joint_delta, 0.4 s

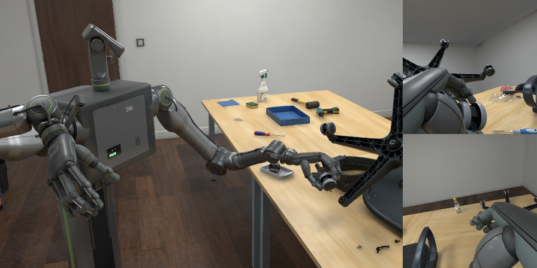R joints 24 103 135 64 -77 132, 551 -462 544, 62 35 -70, 49 -87 -1, 114, tips 18 -13 147, 25 124 148, 5 125 149, -15 125 145, -33 123 122. L joints 18 33 102 17 -35 44, 771 400 259, 72 -29 -63, -69 -33 -64, 51, tips 17 -19 148, 28 -85 149, 8 -90 149, -12 -51 66, -26 -50 60. Torso joints 754. Camera 1220 -1024 963, -55 77 -33, 82 57 -4

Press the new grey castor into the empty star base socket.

R498503501500503502500 L522477411550602437485t501481497i499509498m500510497r500501500l501500500
